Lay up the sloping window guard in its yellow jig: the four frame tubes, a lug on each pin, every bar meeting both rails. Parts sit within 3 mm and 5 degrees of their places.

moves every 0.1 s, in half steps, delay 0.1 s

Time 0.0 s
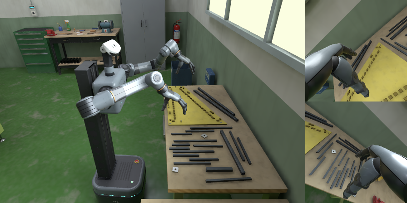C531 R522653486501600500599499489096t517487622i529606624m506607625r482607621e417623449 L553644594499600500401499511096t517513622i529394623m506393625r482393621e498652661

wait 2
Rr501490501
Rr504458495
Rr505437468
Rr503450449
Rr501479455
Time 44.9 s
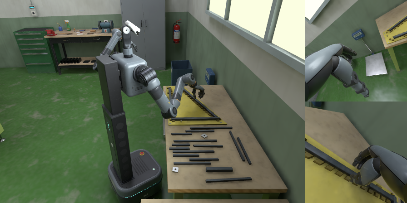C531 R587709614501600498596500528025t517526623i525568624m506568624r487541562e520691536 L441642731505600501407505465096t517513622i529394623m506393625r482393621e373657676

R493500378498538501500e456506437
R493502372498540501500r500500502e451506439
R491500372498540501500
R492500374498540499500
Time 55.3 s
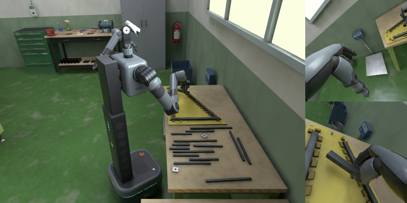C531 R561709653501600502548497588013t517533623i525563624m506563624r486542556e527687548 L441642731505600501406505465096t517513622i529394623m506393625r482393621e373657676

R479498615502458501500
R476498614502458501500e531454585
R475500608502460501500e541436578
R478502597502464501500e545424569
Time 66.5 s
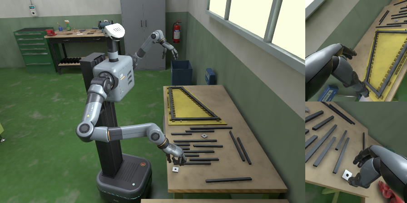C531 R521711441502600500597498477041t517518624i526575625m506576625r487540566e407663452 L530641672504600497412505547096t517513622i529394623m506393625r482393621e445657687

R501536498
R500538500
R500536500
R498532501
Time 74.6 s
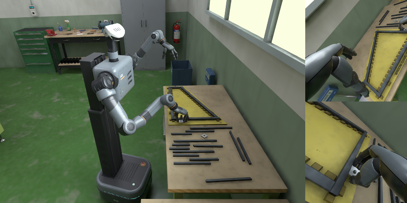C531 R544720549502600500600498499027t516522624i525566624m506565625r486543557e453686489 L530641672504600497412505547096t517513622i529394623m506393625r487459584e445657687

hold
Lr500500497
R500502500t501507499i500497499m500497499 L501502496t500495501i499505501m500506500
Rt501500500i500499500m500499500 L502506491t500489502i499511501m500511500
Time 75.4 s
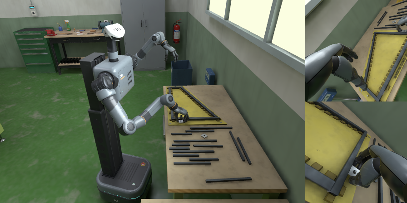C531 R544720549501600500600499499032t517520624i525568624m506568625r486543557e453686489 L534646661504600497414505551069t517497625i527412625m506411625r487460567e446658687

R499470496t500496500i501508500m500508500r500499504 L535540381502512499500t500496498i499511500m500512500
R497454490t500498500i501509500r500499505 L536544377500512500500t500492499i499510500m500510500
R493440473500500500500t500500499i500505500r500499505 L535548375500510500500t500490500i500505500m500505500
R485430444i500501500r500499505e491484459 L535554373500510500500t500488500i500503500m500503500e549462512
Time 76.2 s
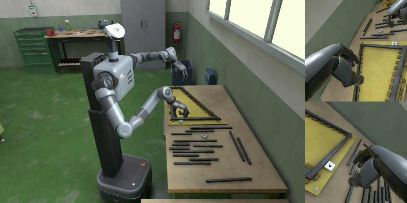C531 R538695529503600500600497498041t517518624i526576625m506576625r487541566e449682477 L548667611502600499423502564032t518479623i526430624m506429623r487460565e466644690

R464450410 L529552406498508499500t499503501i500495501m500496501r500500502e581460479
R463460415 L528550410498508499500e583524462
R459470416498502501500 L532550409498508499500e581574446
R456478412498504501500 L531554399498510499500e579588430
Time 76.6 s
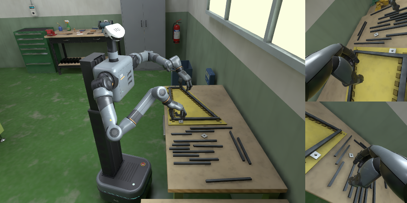C531 R529684507503600500600497496041t517518624i526576625m506576625r487541566e434678465 L555680588501600499428502569038t517481624i526425625m506426624r487460567e489643682

R448488404 L532560386499510498500
R440496398500504500500 L536566377499510498500
R434500398 L537566372499512498500
R431500402500504500500 L535564373500512500500
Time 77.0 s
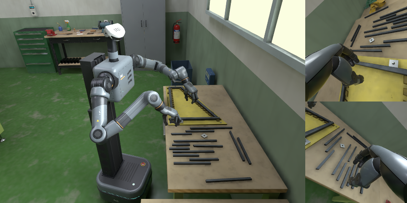C531 R516683486504600500600496493041t517518624i526576625m506576625r487541566e413675460 L563694562501600499434502575039t517481624i526425625m506426624r487460567e505659661

R427500405 L535562373500512500500
R424500408500504500500 L537558374499512498500
R420500409 L537554374499510498500
R417500412 L536550377499510498500
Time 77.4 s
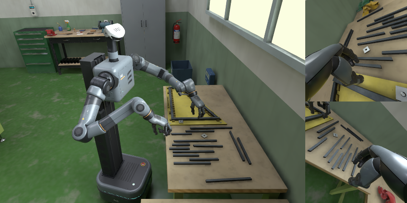C531 R502683468504600500599496491041t517518624i526576625m506576625r487541566e396673462 L569705539500600500440500580039t517481624i526425625m506426624r487460567e513665642

R414502415498504501500e427502546 L533544384499510498500
R410502416e435504550 L529538397499510498500
R407500421500504500500 L520530426499508498500
R402500425500504500500 L512524453
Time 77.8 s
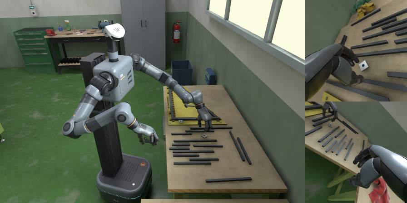C531 R480683447505600500599495489041t517518624i526576625m506576625r487541566e376673475 L576715514500600500447500585039t517481624i526425625m506426624r487460567e518663612

R398500428 L509516479
R397500432501504502500 L504510493
R401500439501504502500
R414500448
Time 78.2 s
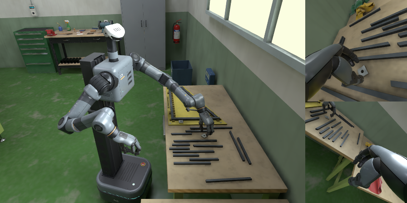C531 R458683432505600499599494486041t517518624i526576625m506576625r487541566e367672484 L577718511501600500447500585039t517481624i526425625m506426624r487460567e517663607

R434500462500502500500 L501500502
R458500476
R481500491
R495500497
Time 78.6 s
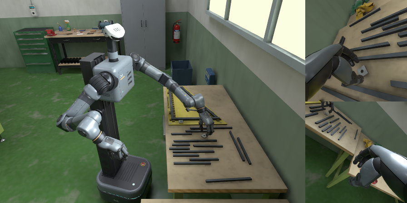C531 R448683426506600499599494485041t517518624i526576625m506576625r487541566e365671487 L577718511501600500447501585039t517481624i526425625m506426624r487460567e517663608

L500500500
hold
hold
L499508498
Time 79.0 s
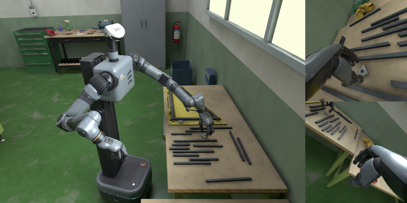C531 R448683426506600499599494485041t517518624i526576625m506576625r487541566e365671487 L577718511501600500447501585039t517481624i526425625m506426624r487460567e517663608

L501518498499502502500
L503524497
L501526498
L500526500
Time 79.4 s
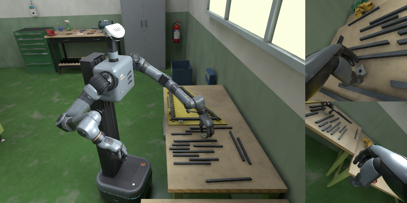C531 R448683426505600499599495485041t517518624i526576625m506576625r487541566e365671487 L578722510500600499448500585039t517481624i526425625m506426624r487460567e516664606

L500522500
hold
hold
L501510502t501500500
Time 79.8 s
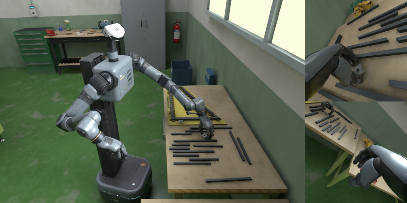C531 R447683426506600499599494485041t517518624i526576625m506576625r487541566e365671487 L578724510500600499448501585039t516481624i526425625m506426624r487460567e516664604

hold
Lt501495500i500503500m500502500
L501506502t501494500i500505500m500505500
L501504502i500505500
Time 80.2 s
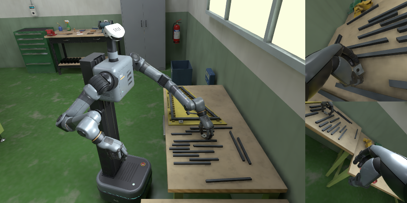C531 R447683426506600499599494485041t517518624i526576625m506576625r487541566e365671487 L577724510500600500448500585036t516480624i526428625m506428624r487460567e516664605

Lt501494500i500505500m500505500
Li500505500m500505500
Lt500494500i499505500m500505500
Lt500496499i500501500m500500499
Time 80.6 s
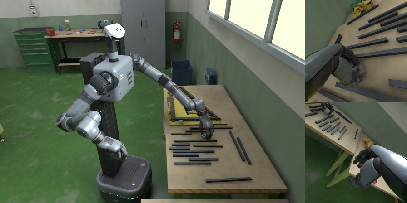C531 R447683426506600499599494485041t517518624i526576625m506576625r487541566e365671487 L577724510500600499448500585029t516479624i525433625m506433625r487460567e516665605

Lt501492498i500502499m500501499r500500498
Lt501488497i500504498m500503498r500500497
Lt501487498m500504499r500500497
Lt501488498i500505499m500505499r500500497
Lr500500497
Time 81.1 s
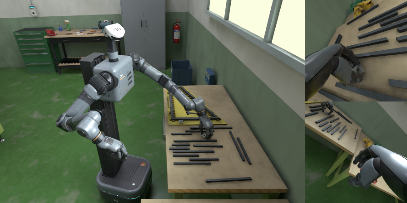C531 R447683426506600499599494485041t517518624i526576625m506576625r487541566e365671487 L577724510500600499448500585028t516477623i525433624m506433624r487460564e516665605

Lr500500497
Lr500500497
hold
Lr500499497
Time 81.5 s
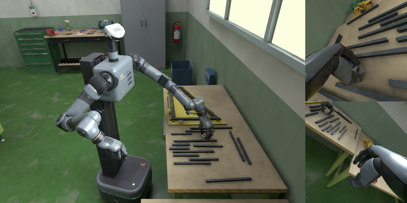C531 R447683426506600499599494485041t517518624i526576625m506576625r487541566e365671487 L577724510500600499448500585028t516477624i525433625m506433624r487459560e516665605

hold
hold
L502502499r500499499
L502498499
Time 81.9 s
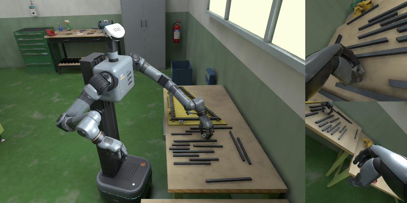C531 R447683426506600499599494485041t517518624i526576625m506576625r487541566e365671487 L577724510500600499448500585028t516477624i525433625m506433624r487458558e516665605

L502492499
L501480502
L500468500
L500464500
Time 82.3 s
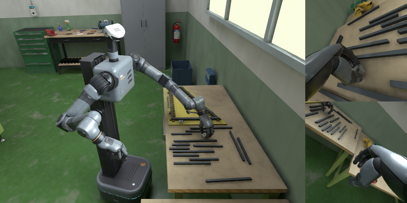C531 R448683426505600499599495485041t517518624i526576625m506576625r487541566e365671487 L578720510500600499447501585028t516477624i525433625m506433625r487458557e517664606

L500466500
L501482502
L500494500
hold
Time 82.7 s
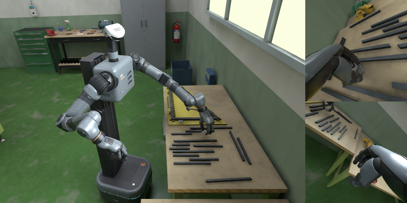C531 R448683426505600499599495485041t517518624i526576625m506576625r487541566e365671487 L578716510500600499448501585028t516477624i525433625m506433625r487458557e517663607

hold
L498490507
L496480518500498500500
L494472541500494500500
L491468567500490500500e501506576
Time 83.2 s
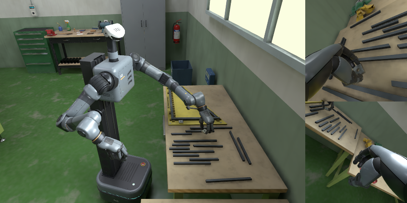C531 R448683426505600499599495485041t517518624i526576625m506576625r487541566e365671487 L577713513500600499447501585028t516477624i525433625m506433625r487458557e518663612

L486474595500486500500e495510599
L482486612500482500500e482514610
L483496622501482502500
L481498623501482502500
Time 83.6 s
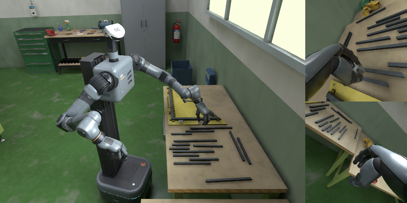C531 R448683426505600499599494485041t517518624i526576625m506576625r487541566e365671487 L574709534501600499437501578028t516477624i525433625m506433625r487458557e514666635

L481500625501482502500
L481500623501482502500
L479500625502482501500
L479500625502482499500
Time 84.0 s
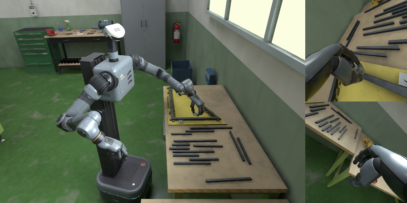C531 R448683426505600499599495485041t517518624i526576625m506576625r487541566e365671487 L570708557500600498428501570028t516477624i525433625m506433625r487458557e506666652

L481500625500482500500
L481502625501482502500
L481502623501482502500e436444579
L481500623502480501500e434434573
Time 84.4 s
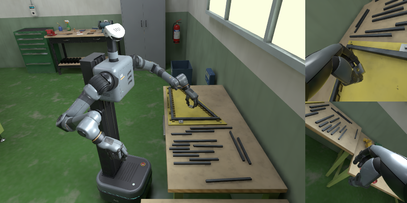C531 R448683426505600499599494485041t517518624i526576625m506576625r487541566e365671487 L565709587500600498418501558028t516477624i525433625m506433625r487458557e489656677

L481500623502480499500
L480500621500482500500
L481500623501482502500
L482500621502482501500
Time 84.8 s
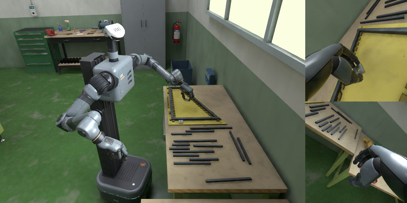C531 R448683426506600499599494485041t517518624i526576625m506576625r487541566e365671487 L561708614501600498411501545028t516477624i525433625m506433625r487458557e474640689

L482502621502482501500
L480502621500482500500
L481500623500482500500
L481500625502482501500
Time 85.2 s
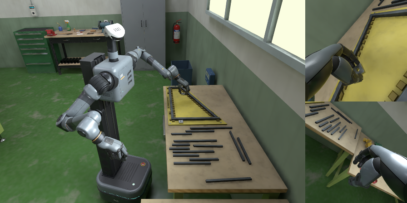C531 R448683426505600499599494485041t517518624i526576625m506576625r487541566e365671487 L557708640501600498406501533028t516477624i525433625m506433625r487458557e458631693

L481500625502480501500e431514504
L482502629502480501500e420554496
L479502625502480499500e427568488
L479502623502482499500e442560484
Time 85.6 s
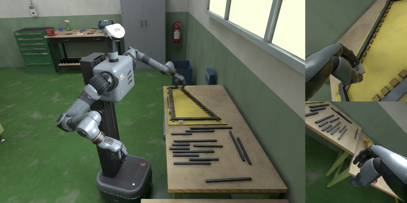C531 R448683426505600499599494485041t517518624i526576625m506576625r487541566e365671487 L553708668501600499402501519028t516477624i525433625m506433625r487458557e442638692

L481506617501482502500e462538487
L483508602501484502500
L487512578502488501500
L492514550502492499500
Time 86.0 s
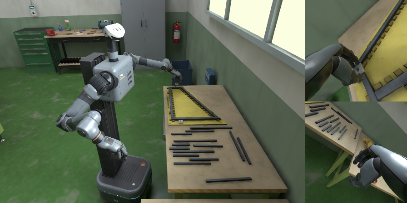C531 R448683426506600499599494485041t517518624i526576625m506576625r487541566e365671487 L548710691501600499400501507028t516477624i525433625m506433625r487458557e437643691

L498510523500496500500
L498508509
L501504502
hold
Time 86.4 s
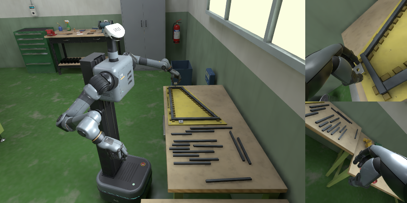C531 R448683426505600499599494485041t517518624i526576625m506576625r487541566e365671487 L548712696500600499400501504028t516477624i525433625m506433625r487458557e437644691

hold
hold
L498510499
L498520499
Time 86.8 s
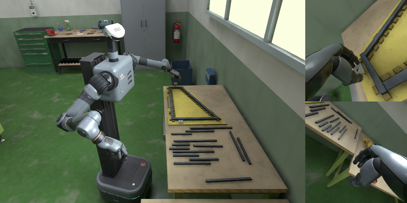C531 R448683426505600499599494485041t517518624i526576625m506576625r487541566e365671487 L548713696500600499400500504028t516477624i525433625m506433625r487458557e437644691

L500520500
L500514500
L500514500
L500512500
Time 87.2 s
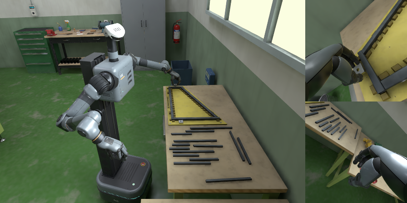C531 R448683426505600499599494485041t517518624i526576625m506576625r487541566e365671487 L548717696500600499400500504028t516477624i525433625m506433625r487458557e437646690

L500506500
hold
hold
L500506500
L499512498
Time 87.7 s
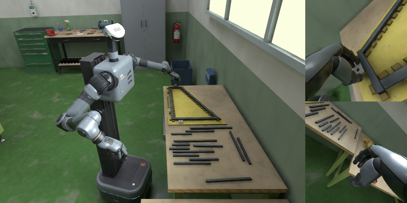C531 R448683426505600499599494485041t517518624i526576625m506576625r487541566e365671487 L548718696500600500400500504028t516477624i525433625m506433625r487458557e438646690

L499512498
L500510500
L500508500
L500506500
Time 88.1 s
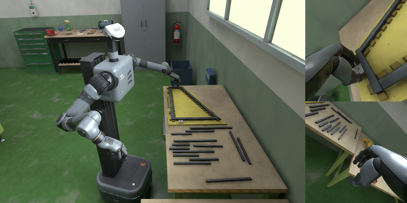C531 R448683426505600499599494485041t517518624i526576625m506576625r487541566e365671487 L548721696500600499400500504028t516477624i525433625m506433625r487458557e438648690

hold
hold
L500500500t502489498m500506498r500499499
hold
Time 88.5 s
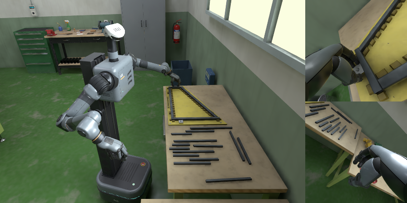C531 R448683426505600499599494485041t517518624i526576625m506576625r487541566e365671487 L548721696500600499400500504028t516477624i525433625m506433625r486458557e438648690

Lt502492498i500504499m500504498
L500502500t500497500i500501500m500501500r500501500
Lt499500500i500499500m500499500r500501501
L498498501t499501500i500499500m500498500
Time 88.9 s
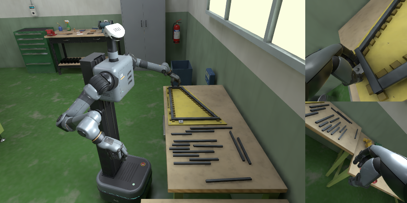C531 R448683426505600499599494485041t517518624i526576625m506576625r487541566e365671487 L548721696501600499400501504029t517478624i525432625m506432625r486458557e438648690

L498494501t500502500i500498500m500498500
L500482500t500502500i500498500m500498500
L501468498t500503500i500497500m500497500
L499452488500502500500t500501500i500497500m500497500r500501504
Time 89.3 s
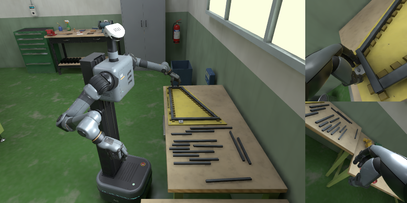C531 R448683426505600499599494485041t517518624i526576625m506576625r487541566e365671487 L548718696501600499400501504034t516480624i526429625m506429625r487458557e437646690

L498446476500506500500r500502506e485492500
L497458449498512501500t500499500r500502506e486510495
L496478420498520501500r500501505
L496490398500526500500
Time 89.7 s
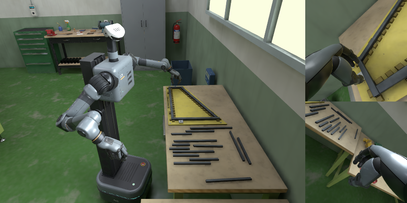C531 R447683426505600499599494485041t517518624i526576625m506576625r487541566e365671487 L547709688501600499401501511036t516480624i526427625m506427625r487460563e435646690

L494498384500530500500r500500502
L495500377498532501500
L493502373498532501500r500500501
L494500375498532501500
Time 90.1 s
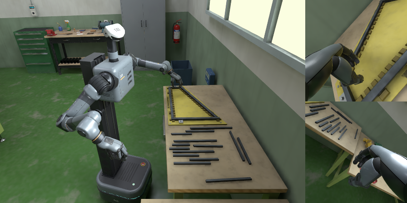C531 R448683426505600499599494485041t517518624i526576625m506576625r487541566e365671487 L546709659500600499407501536036t516480624i526427625m506427625r487460566e438647690

L495500377498530501500
L496500375498532499500
L494500375498532499500
L494500375498532501500
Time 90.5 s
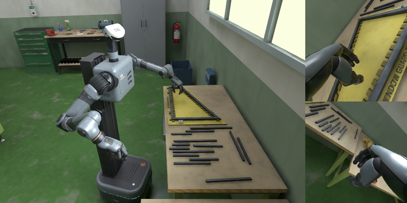C531 R448683426505600499599495485041t517518624i526576625m506576625r487541566e365671487 L545709632500600498418501557036t516480624i526427625m506427625r487460567e448648691

L494500375498532501500
L494500375498530499500
L494500375498530499500
L494500375496532499500
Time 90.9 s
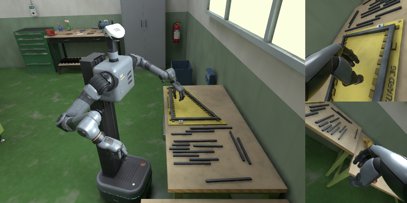C531 R448683426505600499599495485041t517518624i526576625m506576625r487541566e365671487 L543709608500600498431502572036t516480624i526427625m506427625r487460567e461651689

L494498375496532499500
L496498375498532499500
L496500375498532499500
L495500373498532499500
